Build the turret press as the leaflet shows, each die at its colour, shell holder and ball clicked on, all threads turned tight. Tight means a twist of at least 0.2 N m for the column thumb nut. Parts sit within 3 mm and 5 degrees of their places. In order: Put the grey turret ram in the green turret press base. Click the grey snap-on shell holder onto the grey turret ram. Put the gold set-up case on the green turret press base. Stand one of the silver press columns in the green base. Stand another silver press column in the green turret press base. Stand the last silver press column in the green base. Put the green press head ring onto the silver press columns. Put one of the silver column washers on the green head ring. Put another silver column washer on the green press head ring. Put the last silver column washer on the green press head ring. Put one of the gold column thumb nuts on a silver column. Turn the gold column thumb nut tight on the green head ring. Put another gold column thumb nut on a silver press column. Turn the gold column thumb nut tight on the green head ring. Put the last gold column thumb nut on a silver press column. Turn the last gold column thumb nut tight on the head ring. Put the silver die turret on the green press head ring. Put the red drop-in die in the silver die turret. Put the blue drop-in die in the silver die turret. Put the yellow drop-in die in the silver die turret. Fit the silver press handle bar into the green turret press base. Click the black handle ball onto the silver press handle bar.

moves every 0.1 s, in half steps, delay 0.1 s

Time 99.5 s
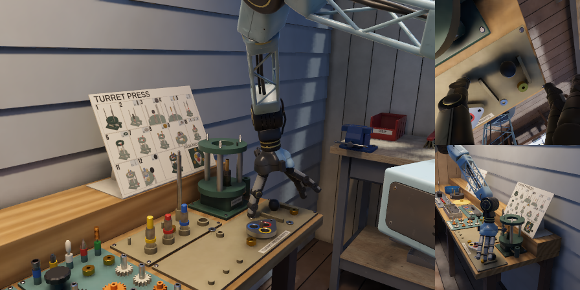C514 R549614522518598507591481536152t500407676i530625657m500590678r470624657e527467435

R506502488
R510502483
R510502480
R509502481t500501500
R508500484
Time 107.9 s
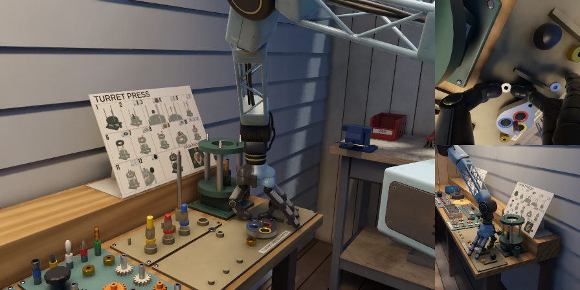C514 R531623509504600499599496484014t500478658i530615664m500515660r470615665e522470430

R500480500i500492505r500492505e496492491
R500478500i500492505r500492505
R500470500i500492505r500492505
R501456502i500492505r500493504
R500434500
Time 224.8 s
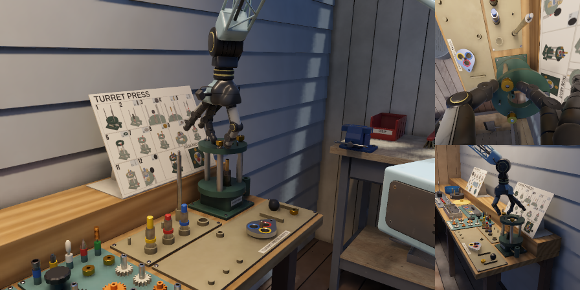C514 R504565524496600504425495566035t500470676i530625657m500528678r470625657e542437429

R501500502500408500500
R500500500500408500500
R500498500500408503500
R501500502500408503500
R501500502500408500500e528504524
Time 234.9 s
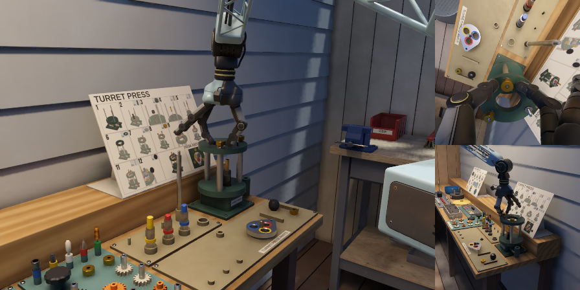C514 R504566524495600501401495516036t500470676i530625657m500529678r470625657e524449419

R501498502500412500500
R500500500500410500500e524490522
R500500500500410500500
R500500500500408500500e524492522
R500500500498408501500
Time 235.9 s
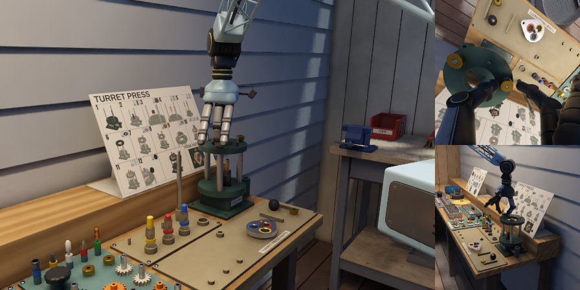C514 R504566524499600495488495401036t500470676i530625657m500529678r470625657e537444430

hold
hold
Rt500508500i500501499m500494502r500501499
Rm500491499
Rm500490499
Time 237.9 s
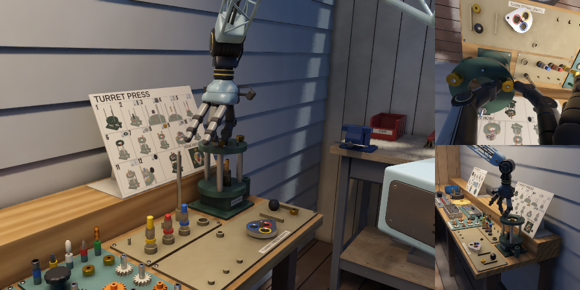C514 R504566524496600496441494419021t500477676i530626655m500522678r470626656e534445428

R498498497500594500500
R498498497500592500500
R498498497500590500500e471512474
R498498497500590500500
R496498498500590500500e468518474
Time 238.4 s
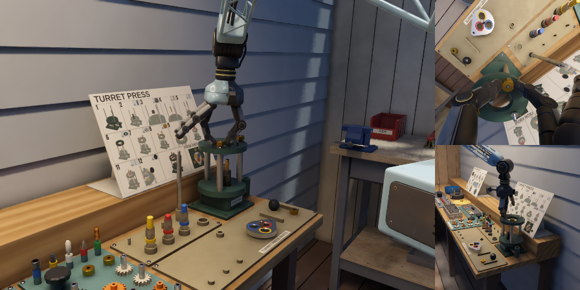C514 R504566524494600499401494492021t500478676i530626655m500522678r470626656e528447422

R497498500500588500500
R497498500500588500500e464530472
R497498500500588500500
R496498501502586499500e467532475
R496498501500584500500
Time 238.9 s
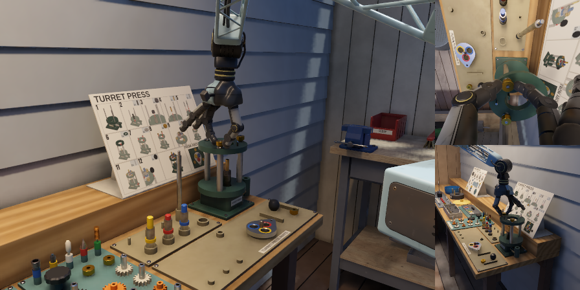C514 R504566524496600503426495567021t500478676i530626655m500522678r470626656e519454416

R497498500500582500500e474530482
R498498501500582500500
R497498502500584500500e477532485
R498498501500584500500
R498498501500582500500e481532491
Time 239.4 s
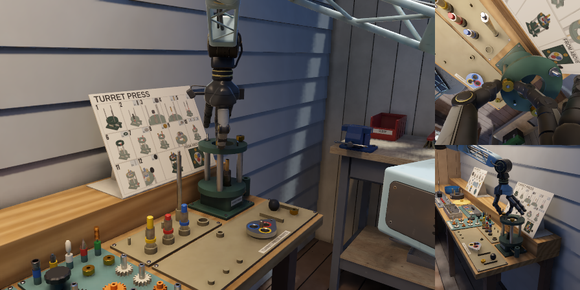C514 R504566524499600505494495600021t500478676i530626655m500522678r470626656e513461411

R498498501500582500500
R498498501500584500500
R500498503500584500500e487532499
R500498503500582500500
R501498502499582498500e492530503
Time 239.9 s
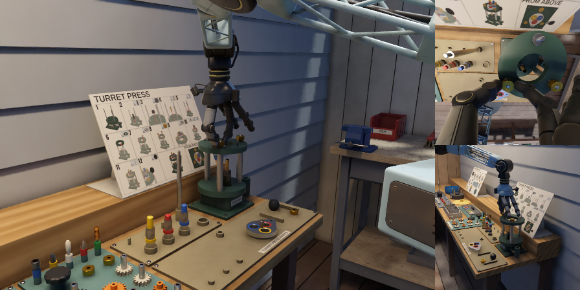C514 R504566524503600504566495575021t500478676i530626655m500522679r470626656e509469409

R501498502500582500500
R501498502500582500500e495526506
R503498500498582501500
R503498500498582501500e498520507
R503498500500582500500
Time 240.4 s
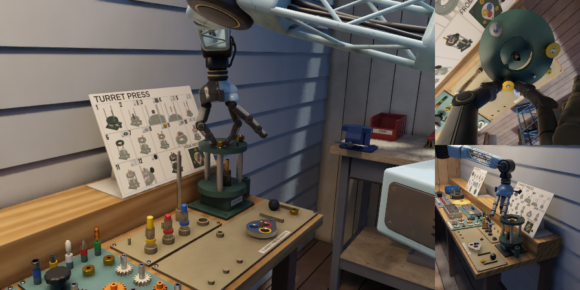C514 R504566524504600500600496508021t500478676i530626655m500522679r470626656e507476410

R502498499500582500500e498520507
R502498499498582501500
R503498498498584501500e500514507
R503498498500584500500e496520505
R502498496500582500500e490540500
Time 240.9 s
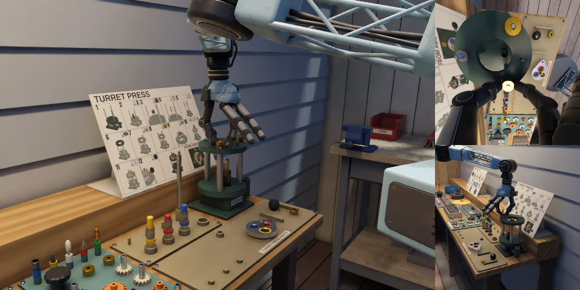C514 R504566524503600497581495442021t500478676i530626655m500522679r470626656e506481412

R502498496498572501500e492538503
R502498496498558501500
R500498497498532501500t500499500
R500498497500510500500t500499499
Rt500499499
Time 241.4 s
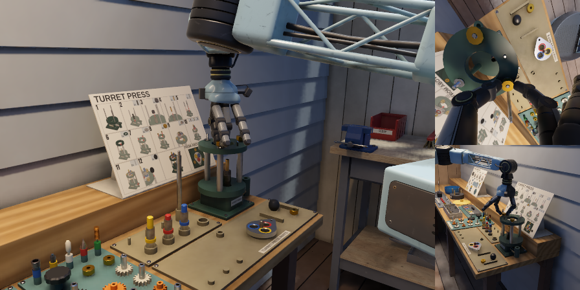C514 R504566524501600495535495406022t500476676i530626655m500521678r470626656e505487413

R499498498t500502498
Rm500493498
Rt500501500m500498500
R498498501500494500500m500501500
R500498500500482500500t500500501m500501500
R500500500500468500500t500499500m500501499e500498500
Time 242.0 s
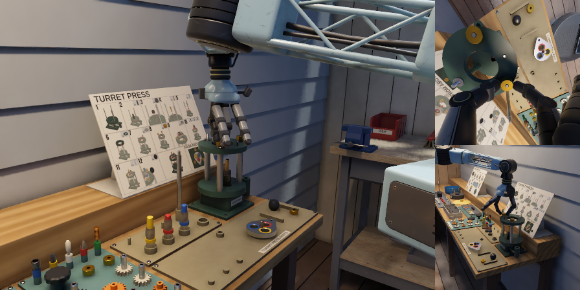C514 R504566524501600495538495408024t500474676i530626655m500521679r470626656e505487412

R500500500500446500500m500501499
R500500500500428500500t500496500m500504500e499494496
R500498500501420502500t500494500i500499501m500508500
R500498500500418500500t500496500r500499501e499492491
R500498500500418500500m500504500
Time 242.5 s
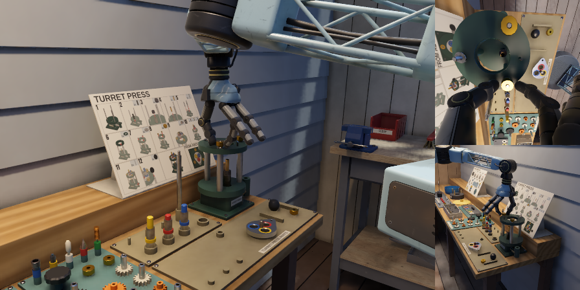C514 R504566524503600497583496444034t500470677i530626656m500527678r470626656e505485412

R500502497500418500500i500499501e497490490
R502500499500418500500t500501500m500499500
R500498500500418500500e500484490
R500498500501418502500
R500500500501418502500e500484490
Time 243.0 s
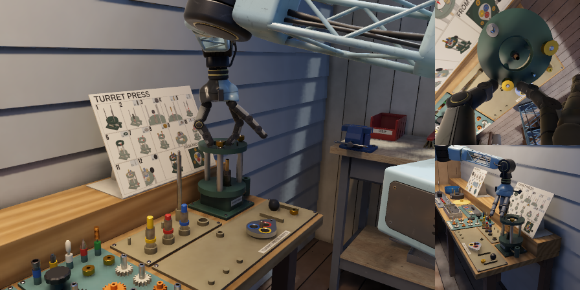C514 R504566524504600500598496518036t500469676i530625657m500529678r470625657e505482410

R500498500502418499500
R500500500502418499500e501484494
R502498499500418500500
R503500500500418500500e506476498
R501498502500418500500
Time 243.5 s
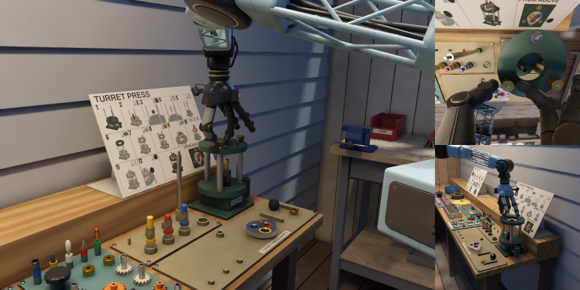C514 R504566524502600503557496582036t500469676i530625657m500528678r470625657e506476408

R502500499500418500500e507476500
R502500499501418502500
R500498500501418502500e511474502
R501498502502418499500
R500500500502418499500e513476508
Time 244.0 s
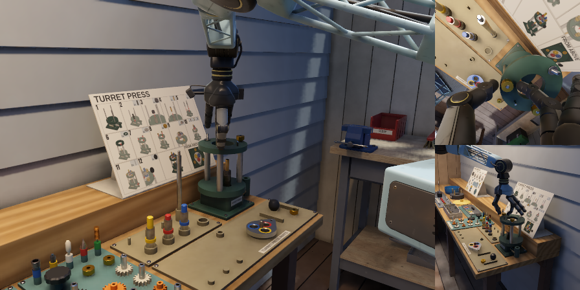C514 R504566524499600505491495599036t500469676i530625657m500528678r470625657e508469409

R502500499500418500500
R502500499500418500500e517474513
R501498502500418500500
R500500500500418500500e516480515
R501498502500418500500
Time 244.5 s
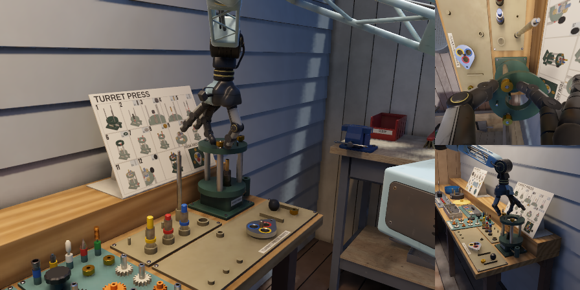C514 R503566524495600503419495559036t500469676i530625657m500528678r470625657e513462412

R503500500500418500500e520480517
R501498502500416500500
R500500500500414500500e520482517
R500500500500412500500
R500500500500412500500e520484517
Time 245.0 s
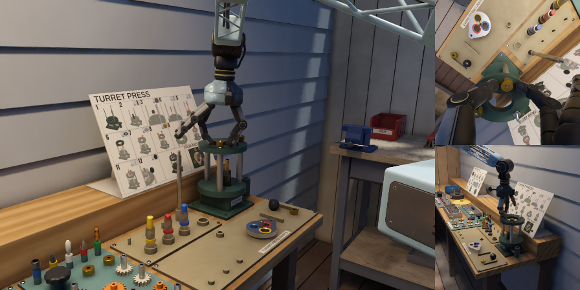C514 R504566524495600499402495483036t500469676i530625657m500528678r470625657e518456417

R503498500500412500500
R502500499500412500500e519488519
R500498500500410500500
R497500500500408500500e517490517
R501500502500414500500
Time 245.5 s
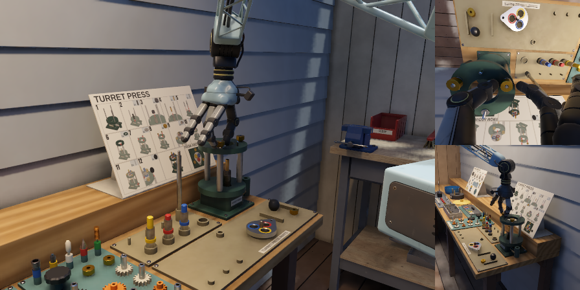C514 R504566524497600496447495415036t500469676i530625657m500528678r470625657e524452421

R500500500500428500500
R500498500501446502500
R500498500500474500500
R500500500498494501500
hold
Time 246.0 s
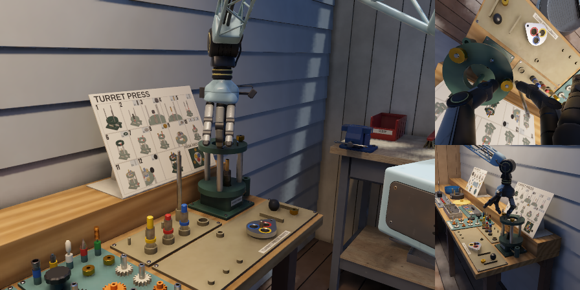C514 R504566524499600495494495400036t500469676i530625657m500528678r470625657e528449425

hold
hold
Rt500508499i500501499m500494500r500501499
Rm500490499
Rm500490499
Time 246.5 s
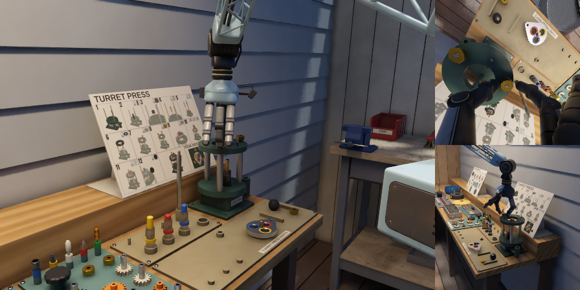C514 R504566524498600495493495400030t500472676i530625656m500526678r470625656e529449425

Rt500504500i500501499m500490498
Rt500506500m500489498
Rt500508499m500489497
Rt500510498
Rt500512497
Rt500513496
Rt500514495
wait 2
R500500497500522500500
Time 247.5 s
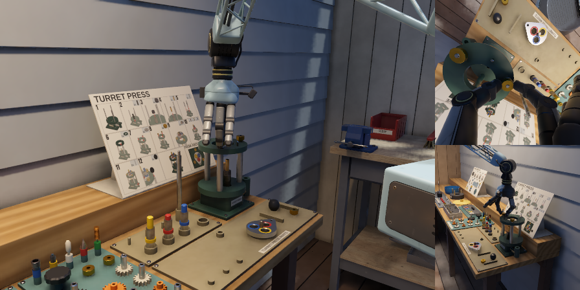C514 R504566524498600495493495400021t500477677i530626655m500521679r470626656e529449425

R500500497500546500500
R500500497500570500500
R500500497499586498500e479512481
R499500496499592498500
R498500497500592500500e475516479
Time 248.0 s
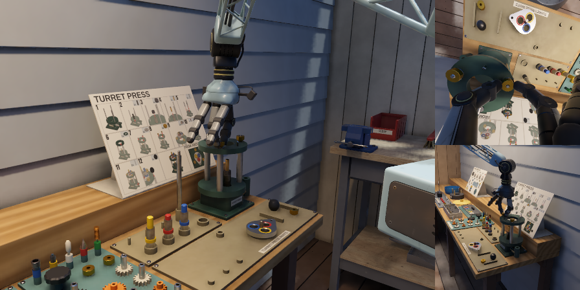C514 R504566524496600496448494415021t500477676i530626655m500522679r470626656e526451423

R498500497500592500500
R498500497500590500500e476516478
R498500497500590500500
R498500497500590500500e475518476
R496500498500588500500
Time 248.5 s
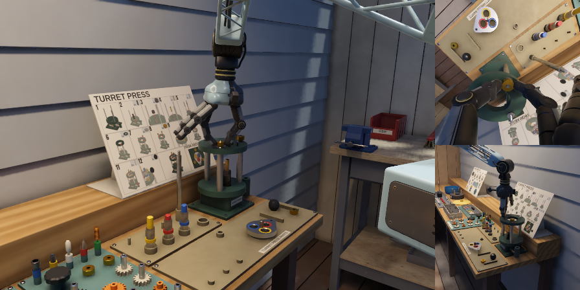C514 R504566524494600499402494482021t500477676i530626655m500522679r470626656e520454418

R497500500500586500500e476522478
R496500498500586500500
R496500498500586500500e476526480
R497500500500584500500
R497500500500584500500e480526483
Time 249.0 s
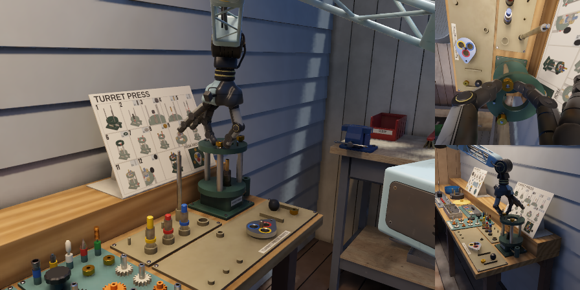C514 R504566524495600502415495552021t500477676i530626655m500522679r470626656e514460413

R497500500500584500500
R496498501500582500500e481530487
R496500501500582500500
R498500501500580500500e484530492
R498500501500580500500
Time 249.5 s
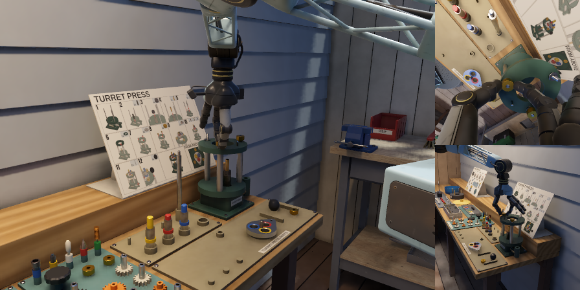C514 R504566524499600505484495599021t500478676i530626655m500522679r470626656e509467409

R498500501500580500500e488530497
R498498501500582500500
R498500501500582500500e491528501
R498500501500580500500
R500500503500580500500e495524504
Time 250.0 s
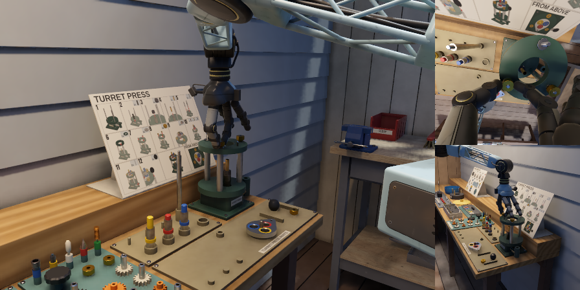C514 R504566524502600504549495587021t500478676i530626655m500522679r470626656e506475408

R501500502498580501500
R501500502498580501500e498524507
R501500502500576500500
R500500500500566500500
R503500500498548501500e500512507
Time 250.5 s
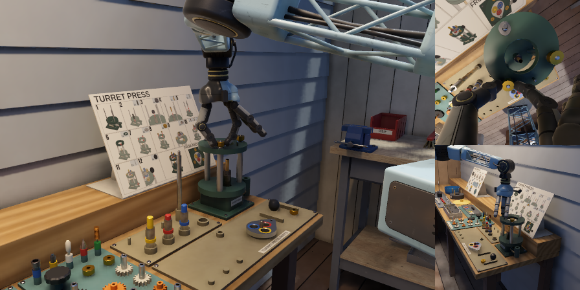C514 R504566524505600501597495523021t500478676i530626655m500523679r470626656e505481409

R503500500498524501500
hold
R502498499500500500500
hold
hold
Rt500508498i500496504r500497503
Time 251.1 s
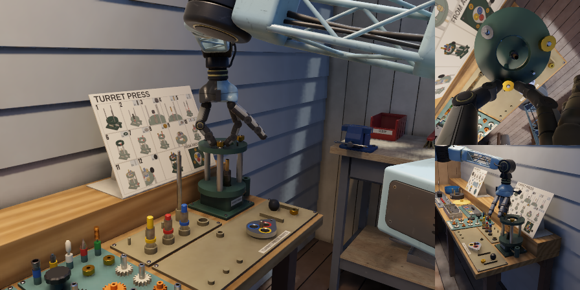C514 R504566524504600499600496501021t500478676i530626655m500522679r470626656e505482410

Rt500516494i500493506m500475490r500493506
Rt500524489i500493506m500464482r500493506
R502498499i500493506r500493506
Ri500492506m500465483r500492506
Ri500492506r500492506
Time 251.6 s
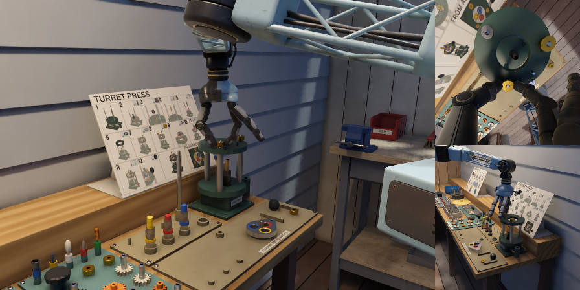C514 R504566524504600499600496501019t500478676i530619662m500521678r470618662e505482410

Ri500492506r500492506
R502498499i500492505r500492505
Ri500492505r500492505
Ri500492505r500492505
Ri500492505r500492505
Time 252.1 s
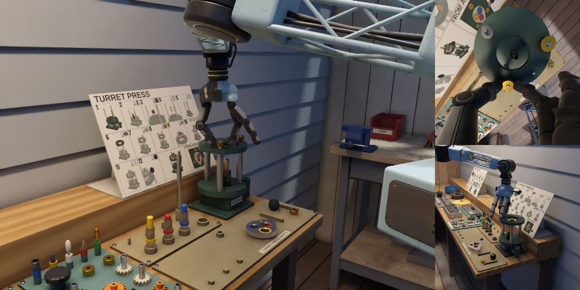C514 R504566524504600500600496501019t500478676i530606671m500521678r470606671e505482410

hold
hold
R502498499500522500500
R502498499500546500500
R500498500500562500500e501510504
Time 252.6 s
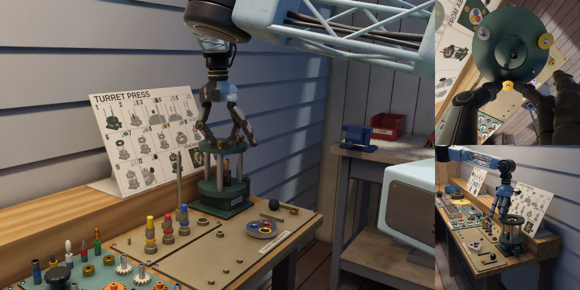C514 R504566524504600499599496490019t500478676i530599675m500521678r470599675e505482410

R502498499500572500500
R502498499500576500500e499516506
R503498500500576500500
R502498499500570500500e501508504
R502498499500560503500
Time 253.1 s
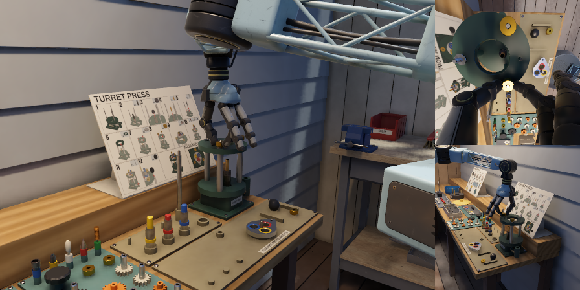C514 R504566524503600497572495431019t500478676i530599675m500521678r470599675e505485412

R502498499500536503500
R502498499500514500500
hold
hold
R502498499500506500500e499504498
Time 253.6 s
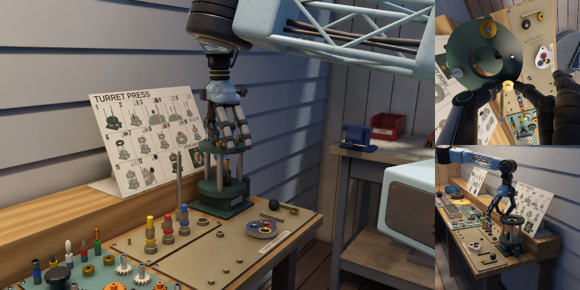C514 R504566524502600496555496417019t500478676i530599675m500521678r470599675e505486412

R502498499500512500500e498508497
R502498499500516500500
R502498499500516500500
hold
hold
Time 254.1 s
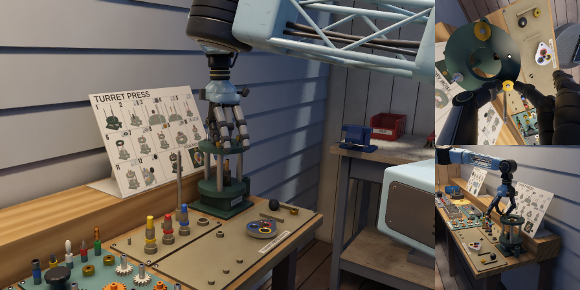C514 R504566524502600496546496412019t500479676i530599675m500521678r470599675e505487412

R502498499500508500500
R502498499500514500500
R502498499500516500500
R502498499501516502500
hold
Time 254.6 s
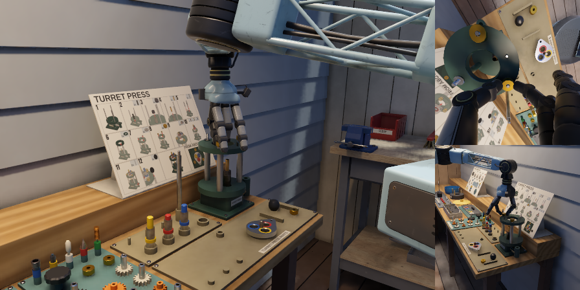C514 R504566524501600496539496408019t500479676i530599675m500521678r470599675e505487412

R502498499500506500500
hold
hold
R503498498500500500500t500518493m500473489
R503498498500496500500t500506498m500491497
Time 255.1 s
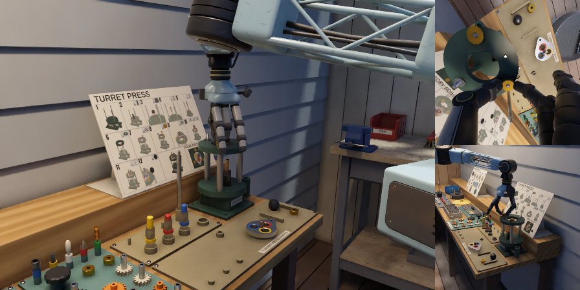C514 R504566524501600496536496407019t500478676i530599675m500521678r470599675e505487412

R503498498499486498500t500499500m500501500e499504498
R503498498499472498500
R502500499500450500500m500501500
R502500499500432500500t500501499m500501500e499494496
R502498499500422500500t500499499m500503500
